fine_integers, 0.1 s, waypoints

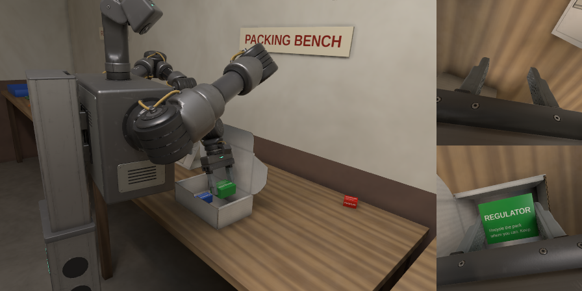R 365 -58 112, 6 -36 -93, -99 -17 0, 69. L 387 289 122, 0 0 -100, 94 33 0, 60. Base. Camera -173 -848 583, 51 80 -32, 85 -53 4
36476,-5763,11208,21950,-18453,4194,6881,38715,28903,12168,-18173,-25588,-32,5972,0,0,0

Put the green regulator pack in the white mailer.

36210,-6186,9708,22016,-18350,4198,6477,38742,28880,12219,-18016,-25703,34,5972,-31,0,-1
